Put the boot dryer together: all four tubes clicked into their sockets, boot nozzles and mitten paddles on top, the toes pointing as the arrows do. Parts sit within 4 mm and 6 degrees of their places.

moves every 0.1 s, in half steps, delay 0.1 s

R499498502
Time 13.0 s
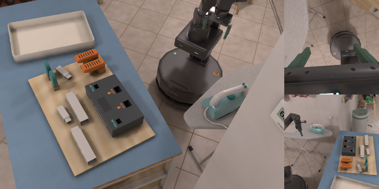C553 R610754546500600500416500555110e624712636

B502500499
B509501497
B518503495
B527504493
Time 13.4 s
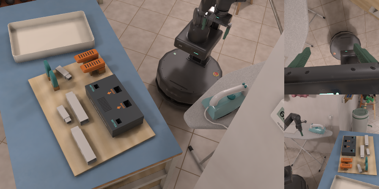C553 R607754543500600500417500555110e623712632

R499502497 B535504490
B543505488
B549506486
B555507484
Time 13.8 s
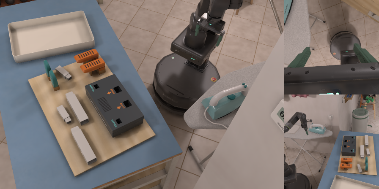C553 R592754525500600500419500559110e613712616

B560508483
B563508482
B565508481
B567508481
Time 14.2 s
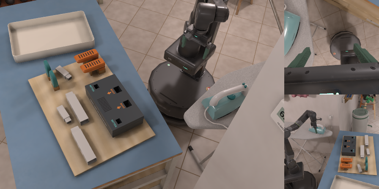C553 R574754504500600500422500563110e597712592

B568508481
B567508481
B564508482
B560507483
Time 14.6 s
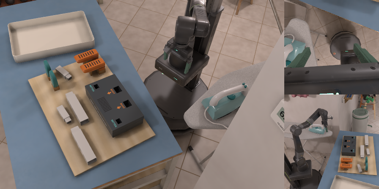C553 R548754479500600500426500568110e579712568

B556507484
B551506485
B545506487
B537505489
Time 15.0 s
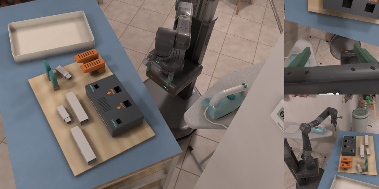C553 R531754464500600500429500571110e564712550

B529504492
B521502494
B512501496
hold
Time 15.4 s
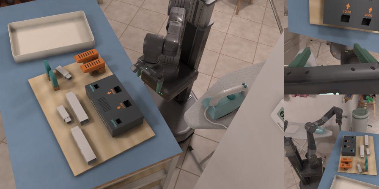C553 R522754458500600500431500572110e557712542

hold
hold
hold
hold
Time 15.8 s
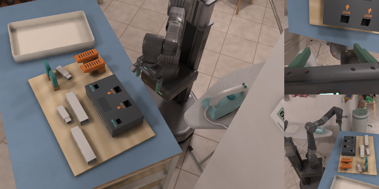C553 R523754458500600500431500572110e557712542

R501494503
R501484503e500486500
R501472503e500470500
R499462502e500460500
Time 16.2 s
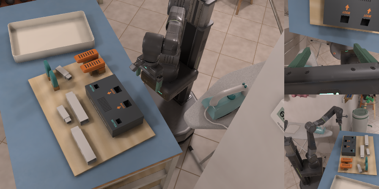C553 R523750458500600500431500572110e557709542

R499452502e500458500
R499446502e501458498
R501452503e500458500
R501456503e500458500
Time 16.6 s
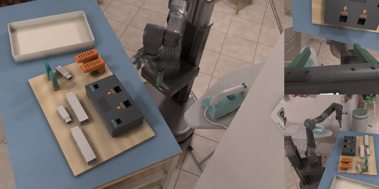C553 R523739458500600500431500572110e557700542

R499456502e500458500
R499458502e500458500
R499460502e500458500
R499460502e500458500
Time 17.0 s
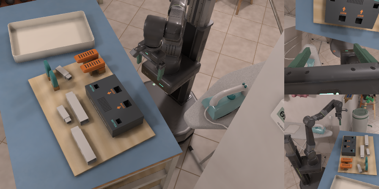C553 R523731458500600500431500572110e557691542

R499458502e500458500
R501456503e500458500
R501456503e500458500
R499458502e500458500
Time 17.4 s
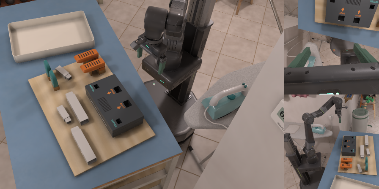C553 R523721458500600500431500572110e557681542

R499460502e499458502
R499468502e501458503
R501480503e501470503
hold
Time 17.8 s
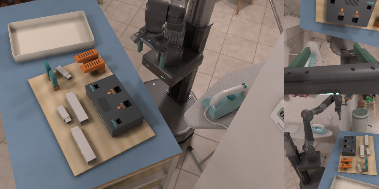C553 R523714458500600500431500572110e557673542

hold
hold
R499498504
hold
